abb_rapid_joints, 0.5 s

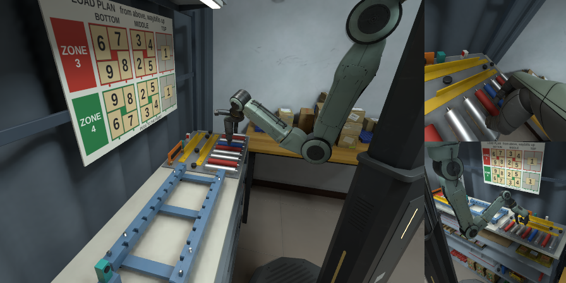R joints -36 2 118 -31 -96 48, 501 195 960, 1 1 -100, 93 -36 1, 20, tips 19 29 149, 20 83 150, 8 52 90, -13 49 80. Torso joints 741. Base. Camera -343 676 1385, 83 -38 -41, -41 -91 2
MoveAbsJ [-36.3,2.3,117.8,-30.6,-96.2,47.9], vmax, fine, tool0;
g_MoveTo 19.7;
Set_thumb [19.5,29.0,148.7];
Set_index [20.3,83.2,150.1];
Set_middle [7.9,52.5,89.8];
Set_ring [-13.2,48.6,79.8];
Set_torso [740.7];
Set_base [0.0,0.0,0.0];

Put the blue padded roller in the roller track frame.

MoveAbsJ [-28.2,8.9,101.3,-35.5,-91.7,59.8], vmax, fine, tool0;
g_MoveTo 19.9;
Set_thumb [19.0,28.4,148.8];
Set_index [20.0,83.5,150.1];
Set_middle [7.8,52.4,90.1];
Set_ring [-13.2,48.5,79.1];
